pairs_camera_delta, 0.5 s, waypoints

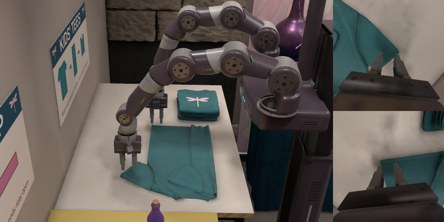R -44 39 1815, 0 87 49, 100 1 -1, 30. L -141 205 1513, -1 87 49, -100 -1 0, 31. Base. Camera 967, 2 -87 -49

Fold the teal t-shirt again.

R: position x=-7 y=+21 z=+12 rotation rx=+0.0 ry=-0.1 rz=+0.1 | L: position x=-8 y=+20 z=+13 rotation rx=+0.1 ry=-0.1 rz=+0.3 | base forward=+0 left=+0 turn_left=+0.0
